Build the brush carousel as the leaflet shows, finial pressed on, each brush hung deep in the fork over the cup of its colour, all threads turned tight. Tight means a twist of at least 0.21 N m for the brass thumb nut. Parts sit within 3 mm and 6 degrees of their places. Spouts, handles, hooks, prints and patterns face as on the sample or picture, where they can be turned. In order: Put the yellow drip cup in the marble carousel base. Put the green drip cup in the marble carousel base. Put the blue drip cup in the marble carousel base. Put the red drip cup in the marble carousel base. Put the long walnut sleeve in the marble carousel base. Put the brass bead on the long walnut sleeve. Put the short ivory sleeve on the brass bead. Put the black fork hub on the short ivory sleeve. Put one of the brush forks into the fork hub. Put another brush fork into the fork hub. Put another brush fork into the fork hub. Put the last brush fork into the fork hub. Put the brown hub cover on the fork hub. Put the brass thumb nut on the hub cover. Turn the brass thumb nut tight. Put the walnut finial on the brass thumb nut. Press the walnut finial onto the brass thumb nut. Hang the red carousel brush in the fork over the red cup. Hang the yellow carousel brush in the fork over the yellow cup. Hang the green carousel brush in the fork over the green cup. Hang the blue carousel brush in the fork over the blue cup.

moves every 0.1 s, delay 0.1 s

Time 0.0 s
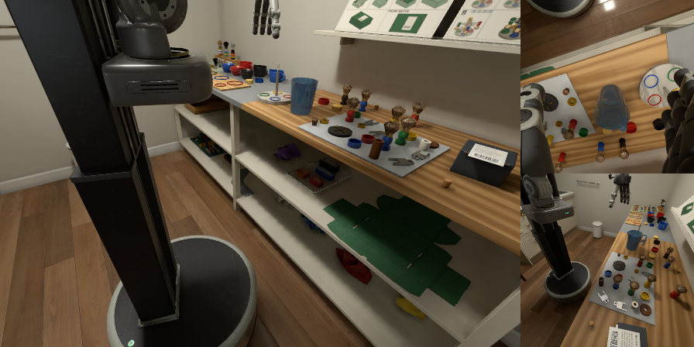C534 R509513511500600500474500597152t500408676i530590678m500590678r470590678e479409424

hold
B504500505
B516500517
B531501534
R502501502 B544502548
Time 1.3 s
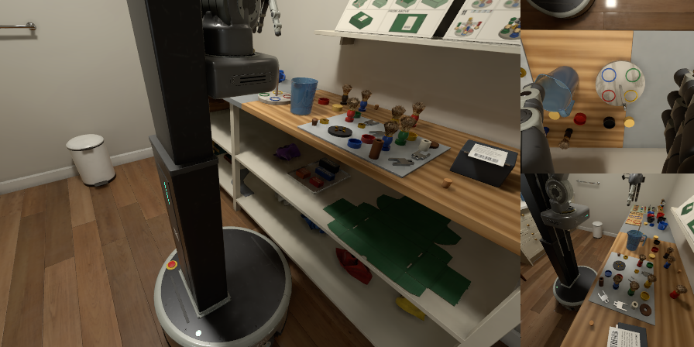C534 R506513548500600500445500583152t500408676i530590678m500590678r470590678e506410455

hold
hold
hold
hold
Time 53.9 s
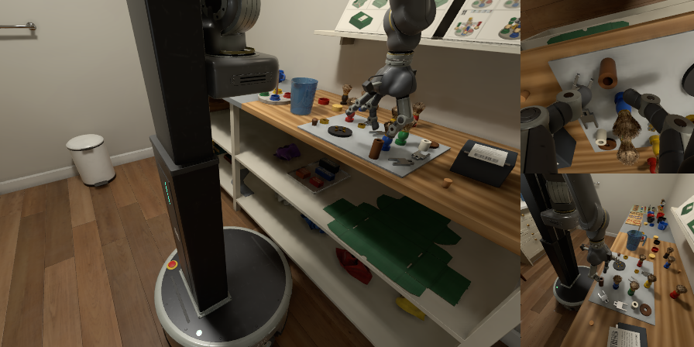C534 R596569418513599505464500593039t500468676i530625657m500531678r470625657e535417398

R500500501
R499505501
R499511500
R500518500
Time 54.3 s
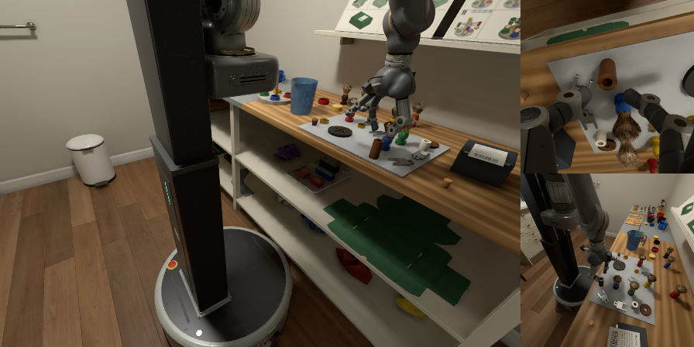C534 R596571418513599505464500593039t500468676i530625657m500531678r470625657e537419399

R500522500
R499519500
R500511500
R500505500
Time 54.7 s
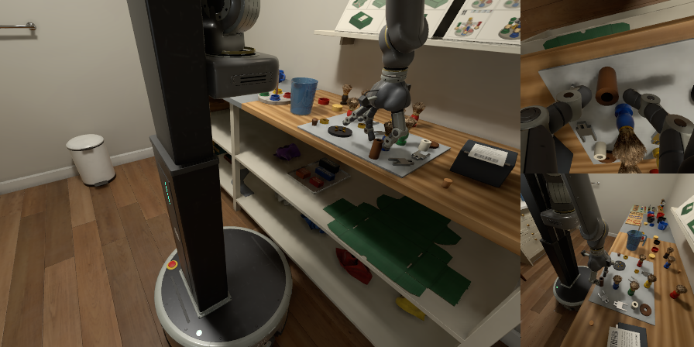C534 R596579418513599505465500593039t500468676i530625657m500531678r470625657e543423400

hold
hold
Rt500504500m500495500
Rt500505500m500494500
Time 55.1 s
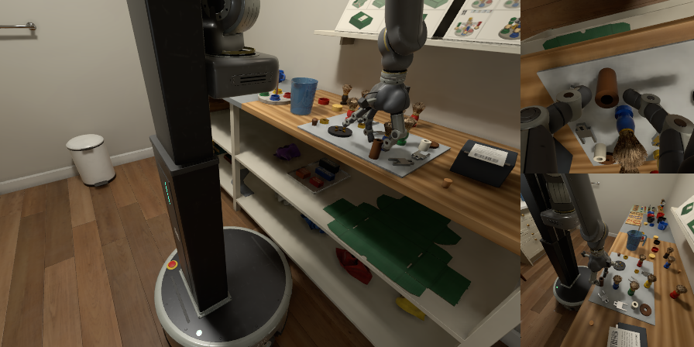C534 R596579418513599505464500593037t500469676i530625657m500530678r470625657e544423400

Rt500505500m500494500
Rt500505500m500494500
Rt500505500m500494500
Rt500502500m500498500
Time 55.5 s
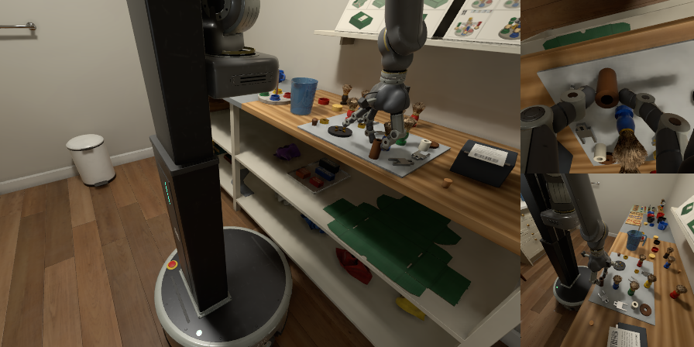C534 R596579418513599505464500593026t500474676i530625657m500523679r470625657e544423400

Rt500506498i500498501m500489496r500497503
Rt500513495i500495504m500478491r500493506
Rt500519492i500492507m500470486r500493506
Rt500518493i500493506m500472488r500492506
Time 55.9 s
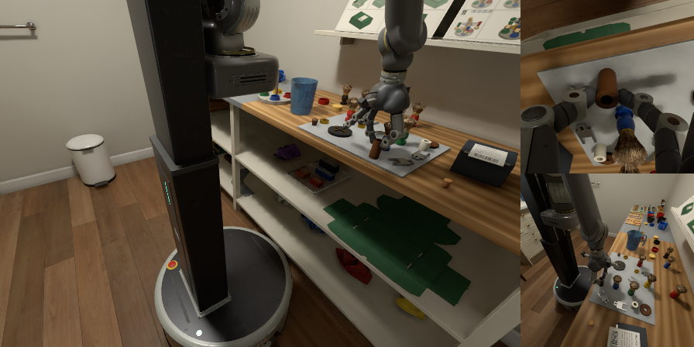C534 R596579418513599505464500593022t500476675i530617664m500521678r470619661e544423400

Rt500518493i500494504m500471487r500492506
Ri500494504r500492506
Ri500495503r500492505
R500498500i500493504r500492505
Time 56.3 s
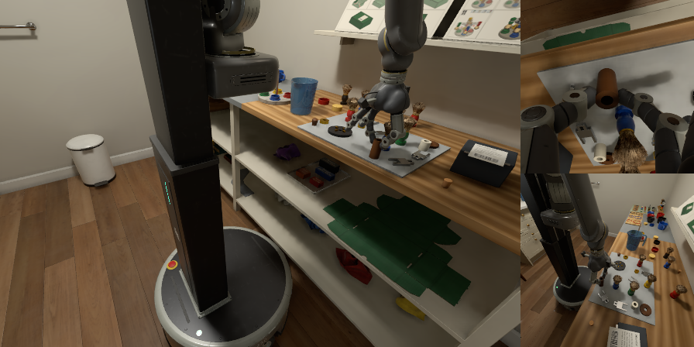C534 R596579418513599505464500593022t500476675i530610669m500521678r470610668e544423400

R500492500i500493504r500492505
R500484500i500493504r500492505
R498469504i500494503r500492504
R495457510
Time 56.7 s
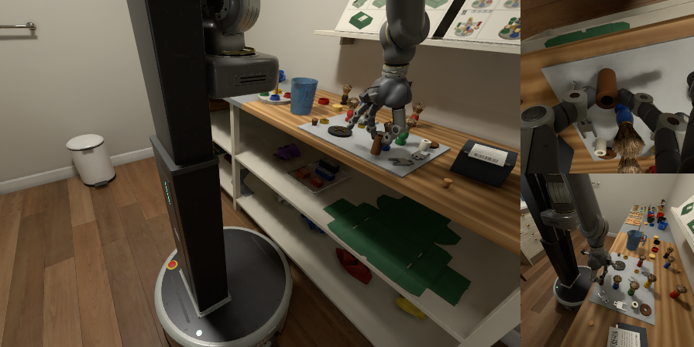C534 R596571418513599505465500594022t500476675i530601674m500521678r470600674e537419399

R489454524i500496502r500496502
R484459539i500496502r500496501
R480471550
R477483557
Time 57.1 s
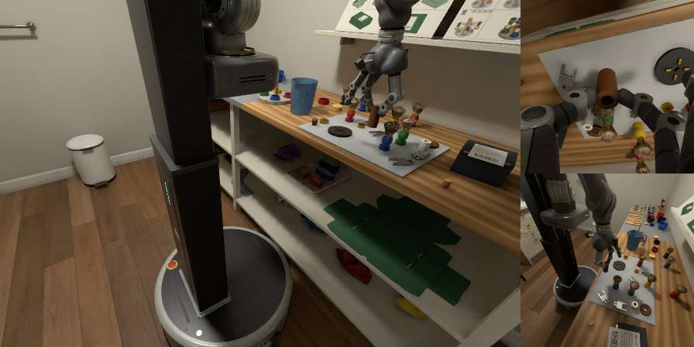C534 R589554433513599505465500594022t500476675i530597676m500521678r470594676e522409407

R476489559
R476491558
R475491558e491497519
R475490558e493498518
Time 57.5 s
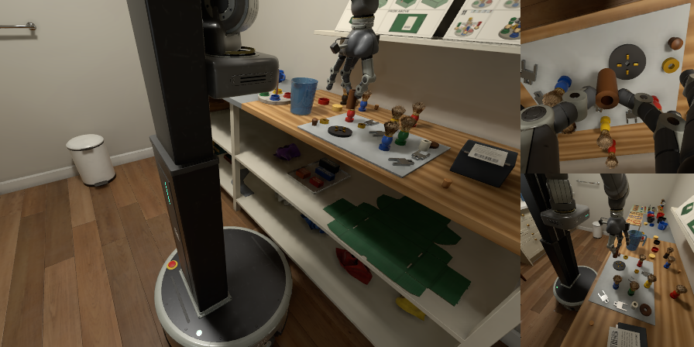C534 R578550459513599504465501594022t500476675i530596676m500521678r470594676e517406418

R476491558e496499519
R476491559e499500519
R476491558e501501518
R476490558
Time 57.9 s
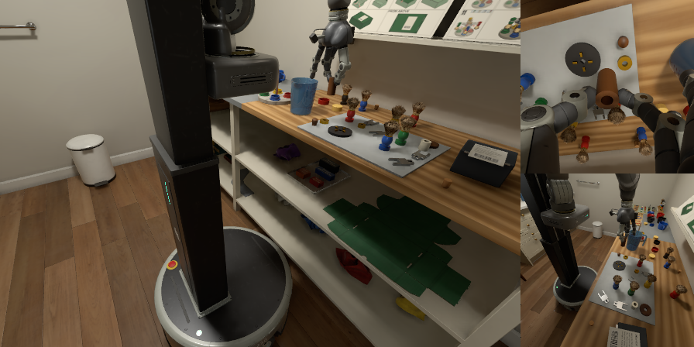C534 R566545485513599504465501594022t500476675i530596676m500521678r470594676e515406427

R476491558
R476491558501499500500
R476490557
R475490557
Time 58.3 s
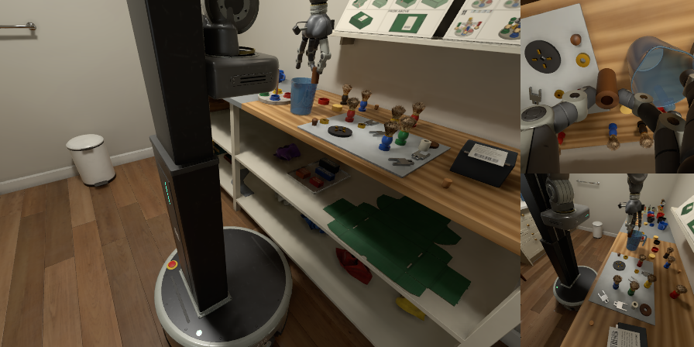C534 R555541510513599505464500593022t500476675i530596676m500521678r470594676e518408437

R475491558
R476491559
R476490558
R476490557
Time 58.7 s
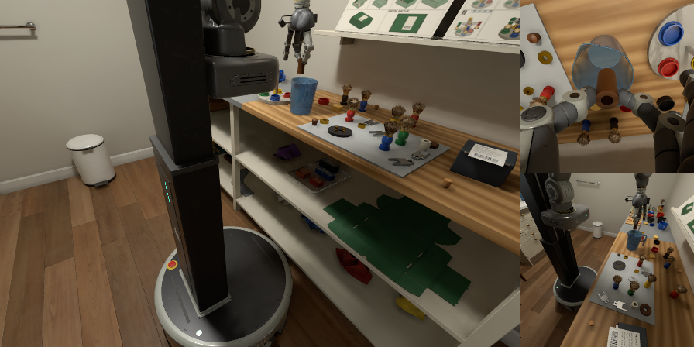C534 R544537536513599505464500593022t500476675i530596676m500521678r470594676e521414452

R476490557
R476491558e504521537
R476491558
R477491555
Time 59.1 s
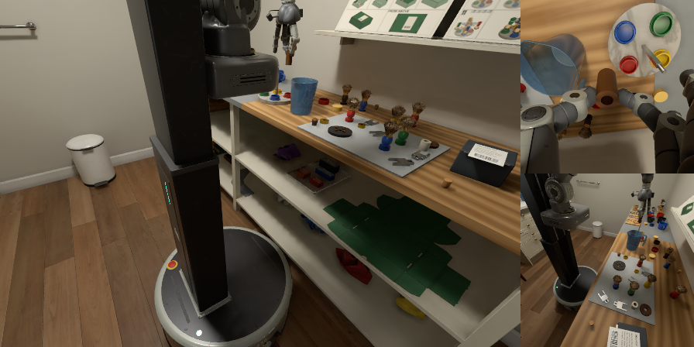C534 R533533561513599504464500593022t500476675i530596676m500521678r470594676e522423468

R480493546
R485497535
R492504520
R497509508
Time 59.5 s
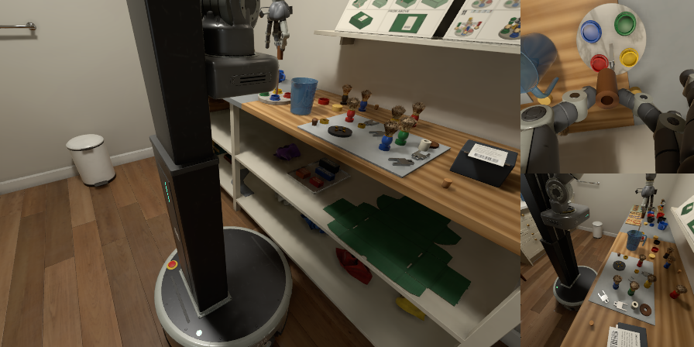C534 R525532577513599504464500593022t500476675i530596676m500521678r470594676e519431480

R499507502
hold
hold
hold
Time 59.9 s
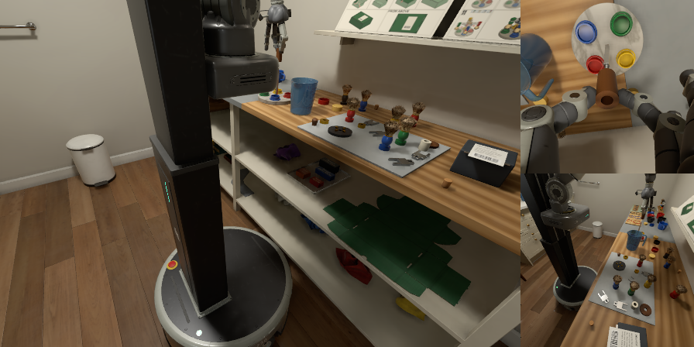C534 R525534578513599505464500593022t500476675i530596676m500521678r470594676e519432481

R501504499
R501508499501500501500
R501514499
R501517500
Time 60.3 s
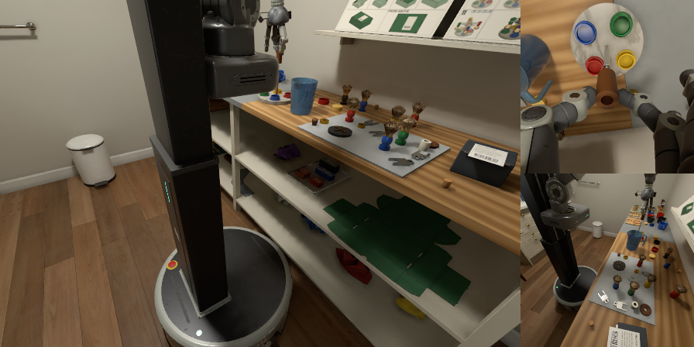C534 R525537578512599506464499593022t500476675i530596676m500521678r470594676e520432481

R500516500
R499511500
R500507499
R500505499
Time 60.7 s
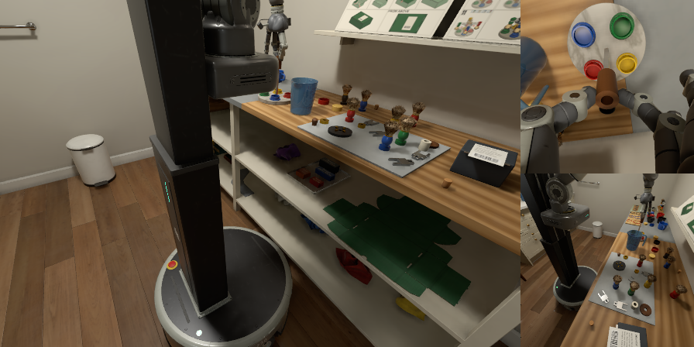C534 R525543578512599506464499593022t500476675i530596676m500521678r470594676e521434483

R500506500
R500505500
R501503500
hold
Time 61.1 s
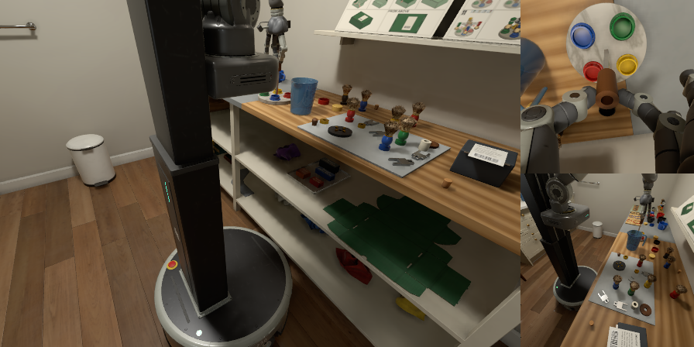C534 R525545578512599506464499593022t500476675i530596676m500521678r470594676e521435484

hold
hold
R500506499
R500515499
